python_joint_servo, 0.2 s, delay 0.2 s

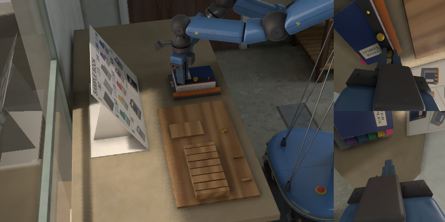R joints -5 7 110 0 -77 -86, 603 -168 109, 64 6 -76, 77 0 64, 0. L joints -19 50 43 0 -93 165, 665 9 75, 0 0 -100, 57 82 0, 17. Torso joints 658. Base. Camera 877 1413 1109, -8 -76 -64, -99 14 -5
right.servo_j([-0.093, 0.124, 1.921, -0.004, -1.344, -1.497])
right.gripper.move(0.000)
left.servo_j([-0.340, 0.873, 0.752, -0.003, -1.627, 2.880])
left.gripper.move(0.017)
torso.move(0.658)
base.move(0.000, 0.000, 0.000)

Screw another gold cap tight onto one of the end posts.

right.servo_j([-0.092, 0.125, 1.920, -0.004, -1.344, -1.497])
left.servo_j([-0.341, 0.872, 0.747, -0.004, -1.620, 2.563])
left.gripper.move(0.000)
